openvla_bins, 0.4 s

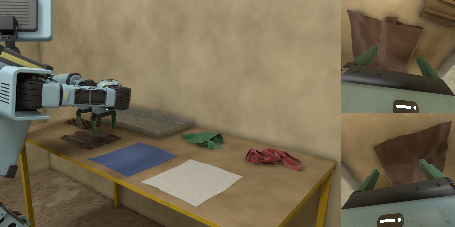R -341 80 1664, 0 97 25, -65 19 -74, 110. L -436 59 1737, 0 97 25, 65 -19 74, 110. Base. Camera 1366, 1 -97 -26

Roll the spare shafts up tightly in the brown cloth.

129 145 133 128 128 128 255 128 145 133 128 128 128 255 128 128 128
